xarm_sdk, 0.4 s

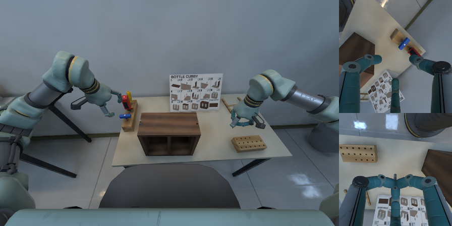R 432 -328 265, 0 -1 -100, 38 92 -1, 2, tips 0 -9 131, 7 4 131, -8 5 131. L 483 277 344, 32 1 -95, 28 96 10, 64, tips 0 40 146, 34 -20 146, -35 -20 147. Base. Head 0 49. Camera 104 0 729, 66 0 -75, 0 -100 0
right.set_servo_cartesian([432.0, -328.0, 265.3, -179.7, 0.2, 157.5])
right.set_gripper_position(9)
right.move_thumb(0.0, -8.8, 130.8)
right.move_index(6.9, 4.5, 130.5)
right.move_middle(-8.1, 4.8, 130.7)
left.set_servo_cartesian([483.2, 277.1, 343.7, 174.0, 17.6, 162.1])
left.set_gripper_position(386)
left.move_thumb(0.0, 40.4, 146.5)
left.move_index(34.5, -20.5, 146.5)
left.move_middle(-34.6, -20.4, 146.6)
base.move(0.0, 0.0, 0.0)
head.move(0.1, 48.8)

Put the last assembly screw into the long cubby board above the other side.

right.set_servo_cartesian([435.4, -250.4, 289.0, -180.2, 0.0, 165.6])
right.set_gripper_position(86)
right.move_thumb(0.0, 9.6, 113.9)
right.move_index(-16.1, -9.8, 105.2)
right.move_middle(15.9, -8.6, 104.5)
left.set_servo_cartesian([483.2, 277.4, 343.6, 174.0, 17.6, 162.1])
left.move_thumb(0.0, 40.2, 147.3)
left.move_index(34.7, -19.8, 146.1)
left.move_middle(-34.8, -20.4, 146.5)
